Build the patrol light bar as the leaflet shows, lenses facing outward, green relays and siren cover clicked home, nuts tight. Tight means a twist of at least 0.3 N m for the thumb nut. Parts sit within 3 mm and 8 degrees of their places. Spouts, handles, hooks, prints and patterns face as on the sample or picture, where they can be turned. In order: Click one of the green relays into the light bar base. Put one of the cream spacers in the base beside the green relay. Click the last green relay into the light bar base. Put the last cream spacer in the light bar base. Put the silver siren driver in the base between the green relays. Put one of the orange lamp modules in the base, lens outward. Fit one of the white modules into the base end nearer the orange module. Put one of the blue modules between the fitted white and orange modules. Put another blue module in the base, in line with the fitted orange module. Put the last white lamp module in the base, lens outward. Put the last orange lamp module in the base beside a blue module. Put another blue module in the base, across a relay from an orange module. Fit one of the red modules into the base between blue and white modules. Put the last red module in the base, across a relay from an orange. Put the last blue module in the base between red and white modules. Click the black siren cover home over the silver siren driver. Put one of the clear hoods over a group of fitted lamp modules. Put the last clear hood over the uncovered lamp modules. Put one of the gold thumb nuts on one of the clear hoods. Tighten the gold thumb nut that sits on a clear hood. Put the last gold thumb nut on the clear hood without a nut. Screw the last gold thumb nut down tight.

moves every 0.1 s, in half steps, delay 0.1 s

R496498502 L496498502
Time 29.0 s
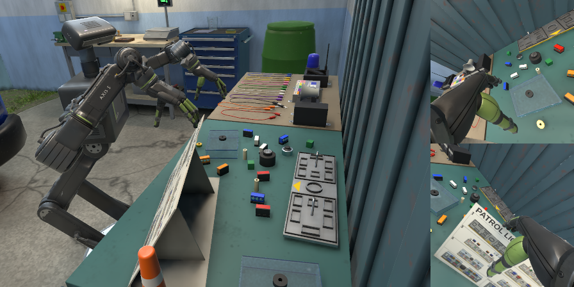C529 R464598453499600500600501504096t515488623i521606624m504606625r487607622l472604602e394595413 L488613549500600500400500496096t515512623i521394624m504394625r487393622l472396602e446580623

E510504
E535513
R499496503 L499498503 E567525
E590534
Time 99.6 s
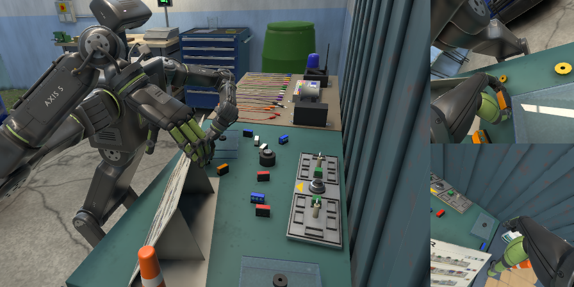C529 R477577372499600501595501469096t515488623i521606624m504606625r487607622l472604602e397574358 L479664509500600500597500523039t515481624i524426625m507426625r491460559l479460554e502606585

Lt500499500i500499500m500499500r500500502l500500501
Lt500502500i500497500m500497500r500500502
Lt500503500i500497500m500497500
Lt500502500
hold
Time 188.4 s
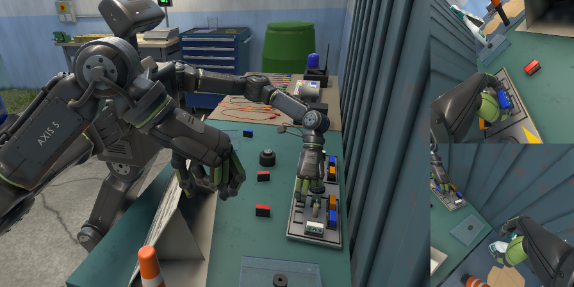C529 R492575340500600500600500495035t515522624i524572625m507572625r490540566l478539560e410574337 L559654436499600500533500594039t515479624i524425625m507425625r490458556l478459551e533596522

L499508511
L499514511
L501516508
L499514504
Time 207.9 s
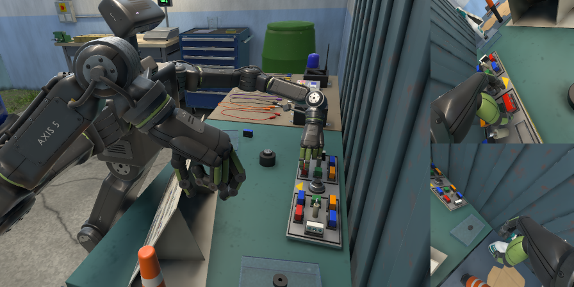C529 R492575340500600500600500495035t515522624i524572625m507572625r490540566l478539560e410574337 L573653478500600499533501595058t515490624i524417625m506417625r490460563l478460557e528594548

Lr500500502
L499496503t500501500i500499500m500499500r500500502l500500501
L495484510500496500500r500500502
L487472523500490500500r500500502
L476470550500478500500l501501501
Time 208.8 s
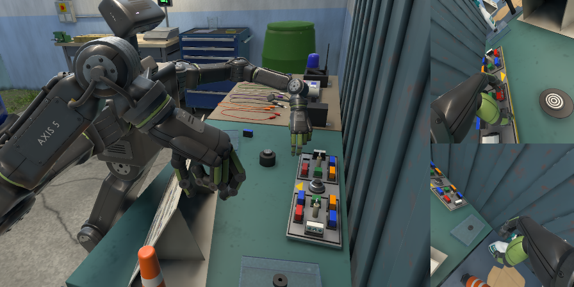C529 R492575340500600500600500495035t515522624i524572625m507572625r490540566l478539560e410574337 L563646498501600500501500600059t515491624i524416625m506416625r490460566l479461559e513589574

L454498591501456502500
L454498591500456500500
L452500591500458500500
L454498591500458500500
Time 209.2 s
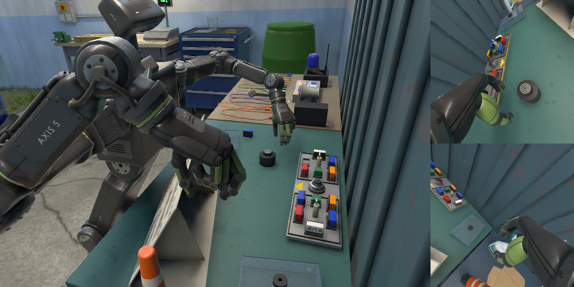C529 R492575340500600500600500495035t515522624i524572625m507572625r490540566l478539560e410574337 L553646518500600500468500595059t515491624i524416625m506416625r490460566l479461559e492583590

L455500593500458500500
L455500593501458502500
L456498590501458502500
L456498590500458500500
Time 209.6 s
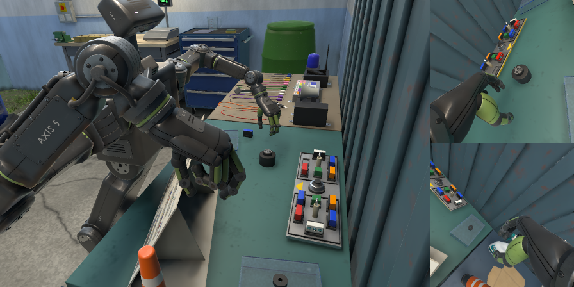C529 R492575340500600500600500495035t515522624i524572625m507572625r490540566l478539560e411574337 L544646538500600500439500579059t515491624i524416625m506416625r490460566l479461559e470577598

L454502591500458500500e402474509
L456506590500458500500e410476502
L457508588500458500500e418476495
L462516576501464502500e437480493
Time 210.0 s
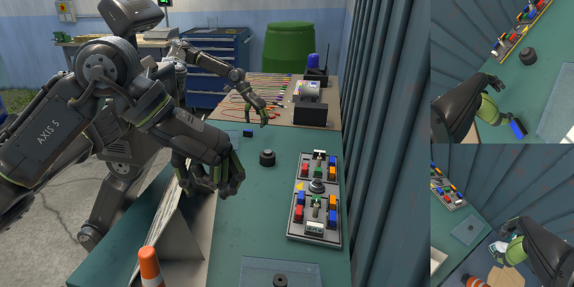C529 R492575340500600500600500495035t515522624i524572625m507572625r490540566l478539560e411574337 L534647558501600500417501555059t515491624i524416625m506416625r490460566l479461559e449571598

L471524560501472502500
L483524539500482500500
L492524520500492500500
L498514507
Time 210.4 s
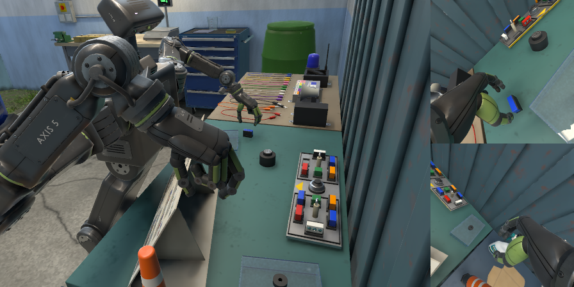C529 R492575340500600500600500495035t515522624i524572625m507572625r490540566l478539560e411574337 L529653567500600499409501542059t515491624i524416625m506416625r490460566l479461559e444569597

L500504500503498501500
hold
L500498500500500500500
L500498500
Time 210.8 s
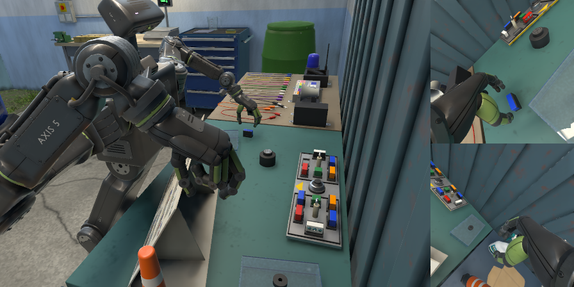C529 R492575340500600500600500495035t515522624i524572625m507572625r490540566l478539560e411574337 L529653567500600500409500542059t515491624i524416625m506416625r490460566l479461559e444569597

hold
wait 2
L501500497
hold
hold
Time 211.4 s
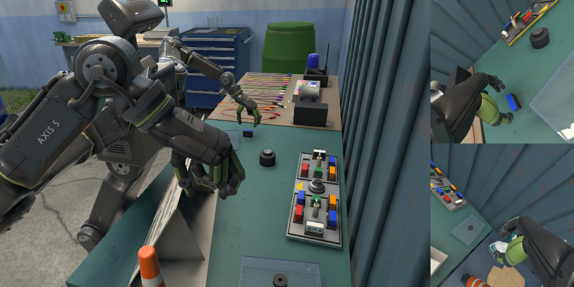C529 R492575340500600500600500495035t515522624i524572625m507572625r490540566l478539560e411574337 L529653567500600500409500542059t515491624i524416625m506416625r490460566l479461559e445569597

L502498499
hold
hold
L497508499
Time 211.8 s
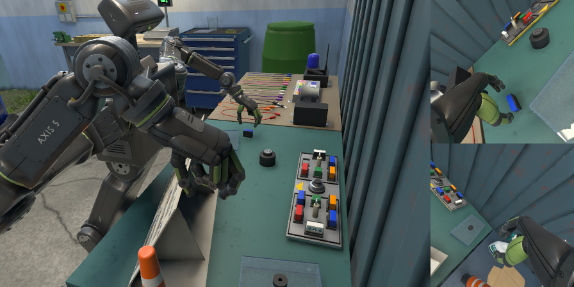C529 R492575340500600500600500495035t515522624i524572625m507572625r490540566l478539560e411574337 L530653567500600500409500542059t515491624i524416625m506416625r490460566l479461559e445569597

L497518497
L497526497500502500500
L499532498
L499532498
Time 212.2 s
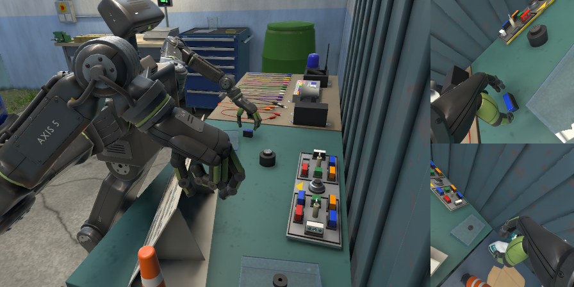C529 R492575340500600500600500495035t515522624i524572625m507572625r490540566l478539560e411574337 L529659566500600500409500543059t515491624i524416625m506416625r490460566l479461559e448570598

L499526498
L500518500
L498512501
hold
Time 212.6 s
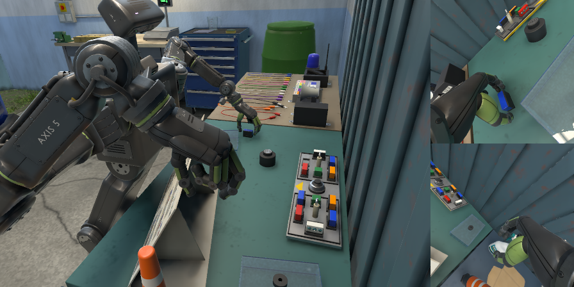C529 R492575340500600500600500495035t515522624i524572625m507572625r490540566l478539560e411574337 L529664566500600500410500543059t515491624i524416625m506416625r490460566l479461559e451571598

L500500500
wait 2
Lt500494500i500506500m500506500
Lt500488500i500512500m500512500
Lt500488500i500512500m500512500
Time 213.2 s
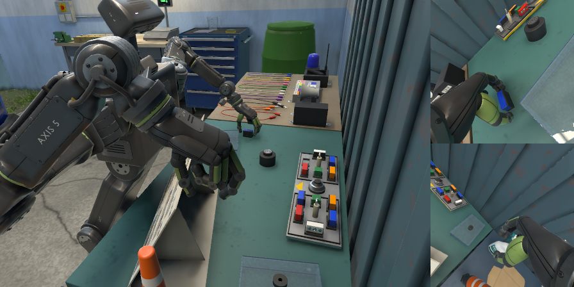C529 R492575340500600500600500495035t515522624i524572625m507572625r490540566l478539560e411574337 L529664566500600500410500543049t515486624i524422626m506421625r490460566l479461559e451571598

Lt501496500i500501500m500501500
Lt501491499i499502499m500502499r500499498l500500498
Lt502482496i499506498m500506497r500500497
Lt501480495i499510498m500510497l501500497
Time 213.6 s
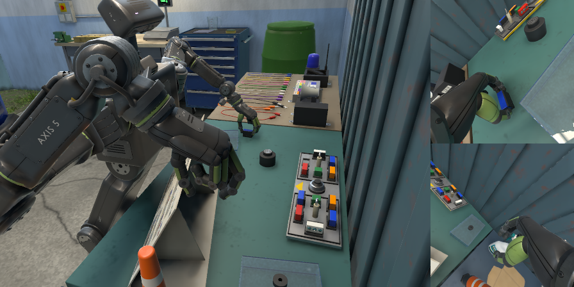C529 R492575340500600500600500495035t515522624i524572625m507572625r490540566l478539560e411574337 L529664566500600500410500543040t515480624i523424625m506425625r490460565l479461558e451571598

Lt501480495i499512498m500512497r500500497
Lr500500497l501499498
Lr500500497l500500498
Lr500500497l500500498
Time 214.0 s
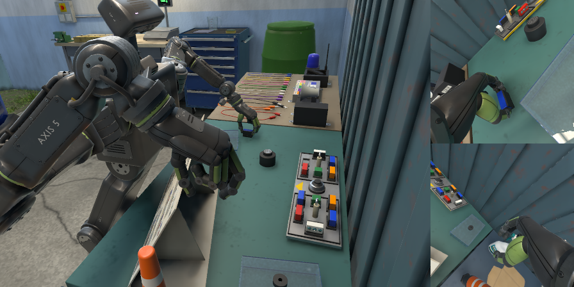C529 R492575340500600500600500495035t515522624i524572625m507572625r490540566l478539560e411574337 L529664566500600500410500543039t515480624i523426625m507426625r490460561l479460555e451571598

L500496500
L504484494500496500500r500499497l500499498
L508470485500490500500e485504501
L517466469500480500500e486528502
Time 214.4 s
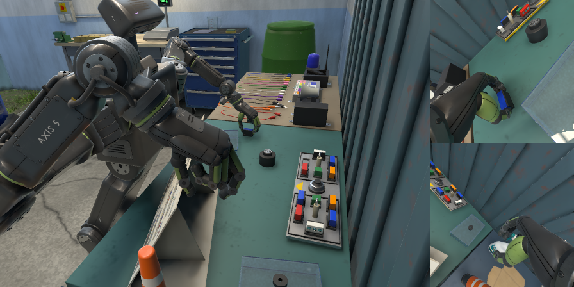C529 R492575340500600500600500495035t515522624i524572625m507572625r490540566l478539560e411574337 L530661565500600500408500539039t515480624i523426625m507426625r490459558l479460553e449571598

L528470457500472500500m499510497r500499498l500499498e501546504
L538474448500464500500e529540505
L546478436500456500500e564538504
L553484424500448500500r499498499l500499500
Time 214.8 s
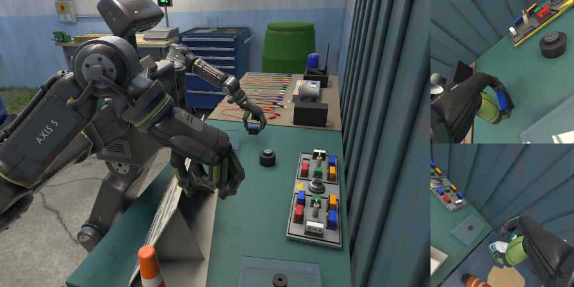C529 R492575340500600500600500495035t515522624i524572625m507572625r490540566l478539560e410574337 L538655553500600500401500514039t515480624i523426625m506426625r490459556l478459551e456580599

L558488420500444500500
L560488419499444498500
L557492418499444498500
L555494419500444500500e662492424
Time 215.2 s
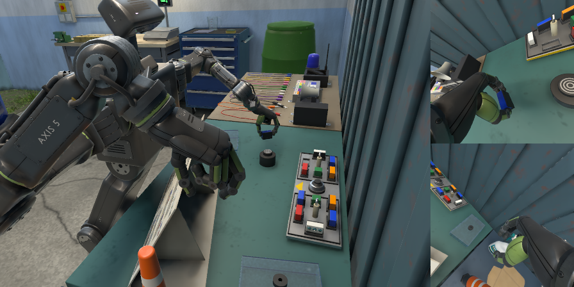C529 R492575340500600500600500495035t515522624i524572625m507572625r490540566l478539560e411574337 L551653535501600500404501473039t515480624i523426625m506426625r490457556l478458551e488583592

L555492419501444502500
L555492419500444500500
L553496417500444500500
L553494417500446500500t500480495i500511498e597496378
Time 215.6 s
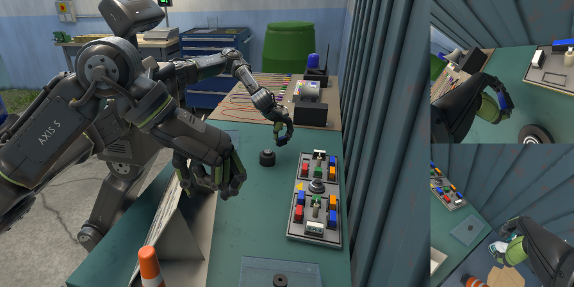C529 R493575340500600500600500495035t515522624i524572625m507572625r490540566l478539560e410574337 L564652517500600500424501435039t515480624i523426625m506426625r490457556l478458551e517582570

L555494417500446500500e579498375
L554496421500448500500e560508381
L545502433500454500500e544516389
R497496503 L535504446499464498500e529516408
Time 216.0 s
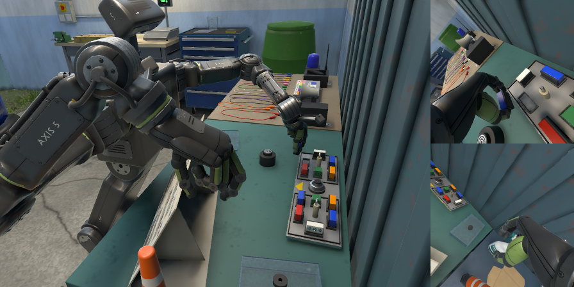C529 R492575340500600500600500495035t515522624i524572625m507572625r490540566l478539560e410574337 L575652500500600501455501411039t514480624i524426625m506426625r490457556l478458551e531583543

L524508465497476499500
L511512484498486501500
L505504496499494498500
hold
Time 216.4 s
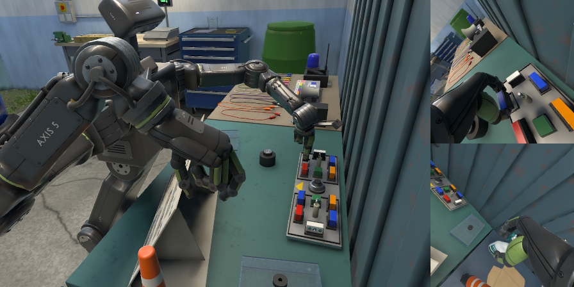C529 R492575340500600500600500495035t515522624i524572625m507572625r490540566l478539560e410574337 L579654494500600500467500406039t514480624i524426625m506426625r490457556l478458551e533586534

hold
hold
hold
Lt503479495
L497498503
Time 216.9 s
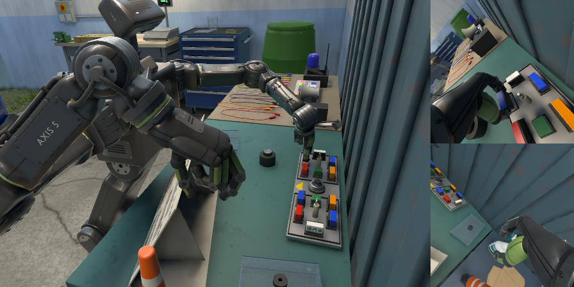C529 R492575340500600500600500495035t515522624i524572625m507572625r490540566l478539560e410574337 L579654494501600500467501406039t514480624i524426625m506426625r490457556l478458551e533586534

L497498505
L497498505
hold
hold
L501504502
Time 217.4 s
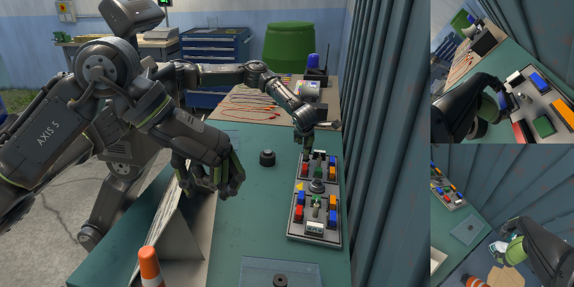C529 R492575340500600500600500495035t515522624i524572625m507572625r490540566l478539560e410574337 L579654495501600500467500406039t515480624i524426625m506426625r490457556l478458551e533586535

L503510501501500502500
L501514502
L501514502
L501512504
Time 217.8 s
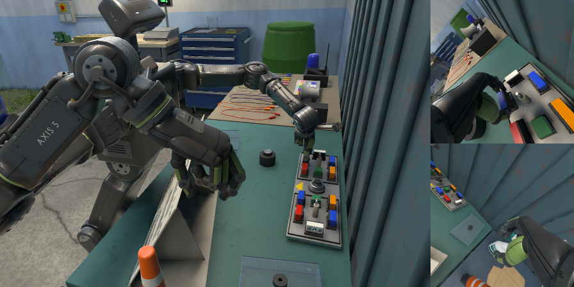C529 R492575340500600500600500495035t515522624i524572625m507572625r490540566l478539560e410574337 L579657494500600501467501406039t515480624i524426625m506426625r490457556l478458551e533587533

L499510503
L499508503
L499504503
hold
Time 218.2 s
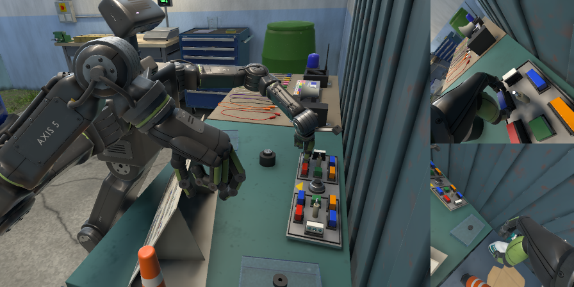C529 R492575340500600500600500495035t515522624i524572625m507572625r490540566l478539560e410574337 L580659495500600501467501406039t515480624i524426625m506426625r490457556l478458551e533588533

hold
Lt501489498i499505499m500505499
L499498503t500501500i500501500m500501500
L499494503t500502500i500498500m500498500
L499490503t500504500i500496500m500496500
L498478501t500503500i500495500m500495500
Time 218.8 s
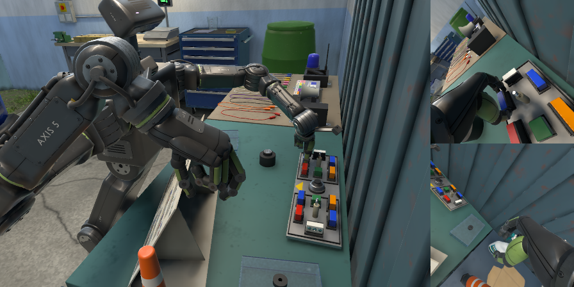C529 R492575340500600500600500495035t515522624i524572625m507572625r490540566l478539560e410574337 L580658495500600501467501406044t515483624i524424625m506424625r490457556l478458551e533588533

L499468503t500503500i500497500m500497500
L497470503r500502504l501502503
L497478503r500501504l500501503
L499488503m500499500r500502507l500501504
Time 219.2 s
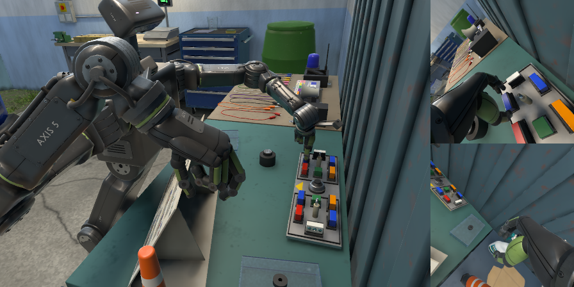C529 R492575340500600500600500495035t515522624i524572625m507572625r490540566l478539560e410574337 L579653495500600501467501406050t514485624i524421625m506421625r490459559l478459553e533585534

Li500499500r500500504l500501502
Lr500500504l501502504
Lt501501500r500500502
L499498503500502500500t501497500i500504500m500504500r500501503l501501504
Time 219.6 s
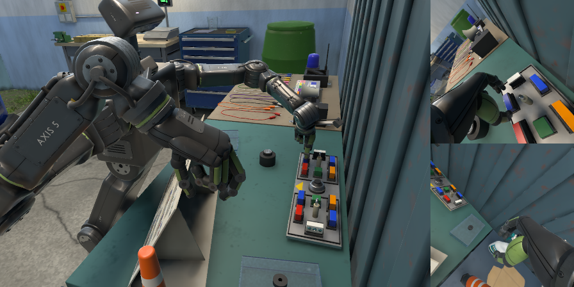C529 R492575340500600500600500495035t515522624i524572625m507572625r490540566l478539560e410574337 L580652495500600501467501406051t515486624i524420625m506420625r490459564l478461558e533585534

L493496504500512500500t501494500i499503500m500502500l501500502
L487494506500522500500t500497500i500503500m500503500e497486518
L480494509499536498500t500493500i500503500m500503500
L474492511499550498500t500501500i500500501m500500501
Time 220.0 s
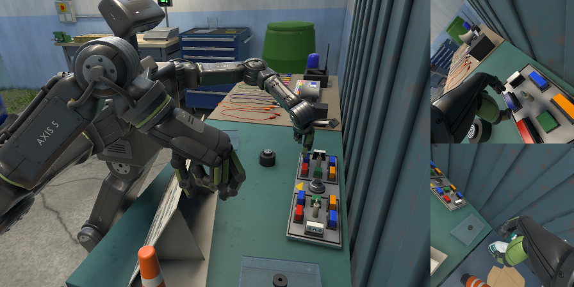C529 R492575340500600500600500495035t515522624i524572625m507572625r490540566l478539560e410573337 L577652495500600501451501413042t515481624i524424625m506423625r490460566l479461559e532583540

L470492512500556500500i500501500m500501500
L470488512500558500500
Re503500501 L470488512500560500500e476482561
L470490512500560500500i500499500e471484560
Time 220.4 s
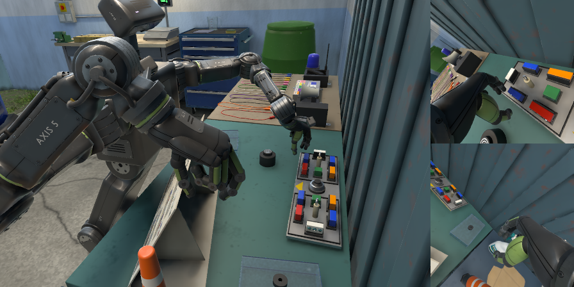C529 R492575340500600500600500495035t515522624i524572625m507572625r490540566l478539560e410573337 L571650497501600501418501442043t515482624i524425625m506424625r490460566l479461559e527580553

L470490510500560500500i500499500e466490564
Re506504498 L471488509500558500500e463492561
L470492512498558501500e457494562
L470492512498560501500
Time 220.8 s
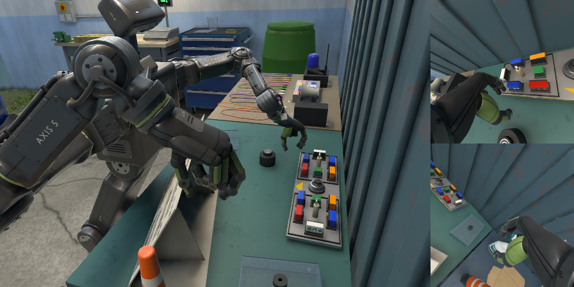C529 R492575340499600500600501495035t515522624i524572625m507572625r490540566l478539560e410574337 L564648499501600501401501484043t515483624i524424625m506424625r490460566l479461559e519578567

L470488512500560500500
L470492512500558500500
L471492509500558500500
L470492510500560500500
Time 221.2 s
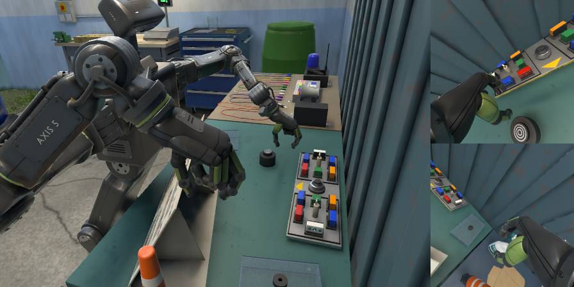C529 R492575340500600500600500495035t515522624i524572625m507572625r490540566l478539560e410574337 L558646501501600501404500530043t515483624i524424625m506424625r490460566l479461559e508578579

L470492510500560500500
L470494510500560500500
L470494510500560500500
L470496512500560500500
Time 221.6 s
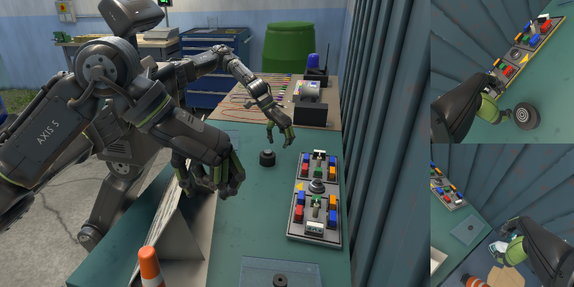C529 R492575340500600500600500495035t515522624i524572625m507572625r490540566l478539560e410574337 L551645503501600500427500569043t515483624i524424625m506424625r490460566l479461559e499579586

L472498511500560500500
L471498509500560500500
L473500509500554500500
Re501500502 L475506508500546500500e502496499
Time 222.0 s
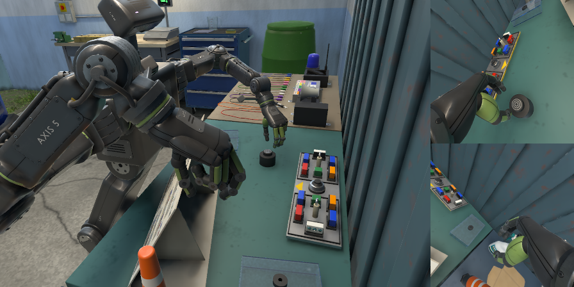C529 R492575340500600500600500495035t515522624i524572625m507572625r490540566l478539560e410574337 L546645505501600500463500593043t515483624i524424625m506424625r490460566l479461559e495579588

L480510504500534500500
L489510504500522500500
L492508502501512502500
hold
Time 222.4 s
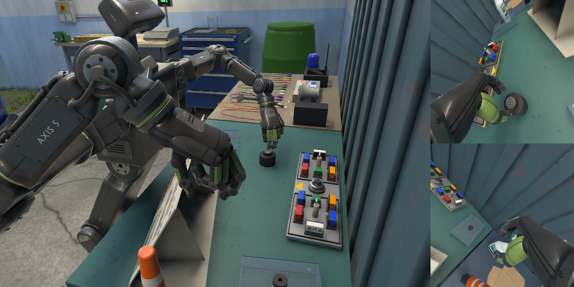C529 R492575340500600500600500495035t515522624i524572625m507572625r490540566l478539560e410574337 L543648506500600500481500598043t515483624i524424625m506424625r490460566l479461559e496579587

hold
hold
L496506501
L496514501
L499522503
